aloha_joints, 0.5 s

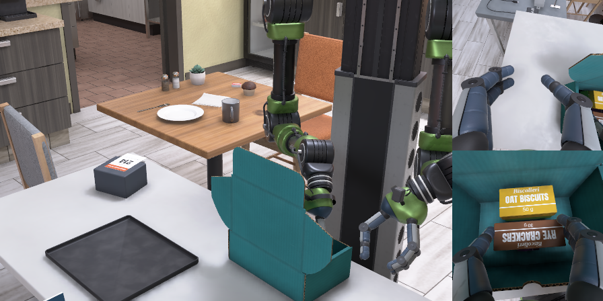R joints -41 -9 114 -7 -54 133, 481 5 63, 60 -23 -76, -29 -95 6, 105, tips 0 -62 146, 12 55 148, -12 64 146. L joints 19 7 114 57 -97 63, 601 248 179, 71 -14 -69, -19 -98 0, 44, tips 0 31 145, 12 -30 147, -12 -30 147. Torso joints 639. Base. Camera 1557 489 825, -78 -48 -40, -52 85 -1
[0.325, 0.117, 1.988, 0.994, -1.699, 1.104, 0.35, 0.000, 0.031, 0.145, 0.012, -0.030, 0.147, -0.012, -0.030, 0.147, -0.712, -0.150, 1.988, -0.120, -0.944, 2.324, 0.83, 0.000, -0.062, 0.146, 0.012, 0.055, 0.148, -0.012, 0.064, 0.146, 0.639, 0.000, 0.000, 0.000]

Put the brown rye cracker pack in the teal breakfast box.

[0.325, 0.117, 1.988, 0.994, -1.699, 1.104, 0.35, 0.000, 0.031, 0.145, 0.012, -0.030, 0.147, -0.012, -0.030, 0.147, -0.712, -0.153, 1.976, -0.120, -0.927, 2.324, 0.92, 0.000, -0.068, 0.146, 0.012, 0.061, 0.148, -0.012, 0.070, 0.146, 0.639, 0.000, 0.000, 0.000]
